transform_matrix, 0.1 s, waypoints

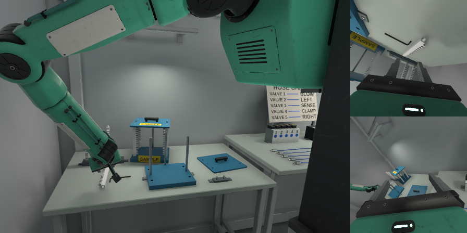R 354 -468 441, 82 56 -16, 49 -81 -32, 110. L 532 416 89, 75 -6 -66, -9 98 -19, 48. Base. Camera -314 464 499, 90 -38 -22, -38 -92 3
right matrix: 0.307 0.490 0.816 0.354 -0.180 -0.812 0.556 -0.468 0.935 -0.318 -0.161 0.441; gripper: 0.110
left matrix: -0.654 -0.087 0.751 0.532 -0.199 0.978 -0.061 0.416 -0.730 -0.189 -0.657 0.089; gripper: 0.048
base: 0.000 0.000 0.000

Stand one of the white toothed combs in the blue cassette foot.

right matrix: 0.306 0.491 0.816 0.354 -0.180 -0.812 0.556 -0.469 0.935 -0.317 -0.160 0.441
left matrix: -0.635 0.041 0.771 0.523 -0.044 0.995 -0.088 0.426 -0.771 -0.090 -0.630 0.079
base: 0.000 -0.001 -0.001
